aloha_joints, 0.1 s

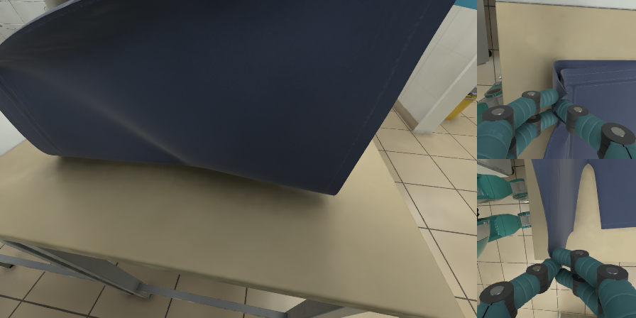R joints 126 60 -100 111 129 -79 75, 355 -114 484, -15 3 -99, 98 -16 -16, 0, tips 0 -6 146, 12 4 147, -12 5 147. L joints 104 82 -101 112 -77 72 37, 418 307 368, 1 -1 -100, 99 -16 1, 0, tips 0 7 146, 12 -6 148, -12 -5 148. Torso joints 486. Base. Head 0 46. Camera 189 0 435, 70 0 -72, 0 -100 0
[1.807, 1.437, -1.758, 1.949, -1.348, 1.248, 0.641, 0.00, 0.000, 0.007, 0.146, 0.012, -0.006, 0.148, -0.012, -0.005, 0.148, 2.195, 1.052, -1.746, 1.929, 2.245, -1.370, 1.302, 0.00, 0.000, -0.006, 0.146, 0.012, 0.004, 0.147, -0.012, 0.005, 0.147, 0.486, 0.000, 0.000, 0.000, 0.001, 0.799]

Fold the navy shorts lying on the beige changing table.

[1.799, 1.395, -1.749, 1.883, -1.336, 1.254, 0.615, 0.00, 0.000, -0.020, 0.130, 0.012, 0.015, 0.136, -0.012, 0.016, 0.136, 2.179, 1.040, -1.744, 1.871, 2.224, -1.386, 1.265, 0.00, 0.000, 0.021, 0.131, 0.012, -0.017, 0.136, -0.012, -0.014, 0.136, 0.486, 0.000, 0.000, 0.000, 0.001, 0.799]
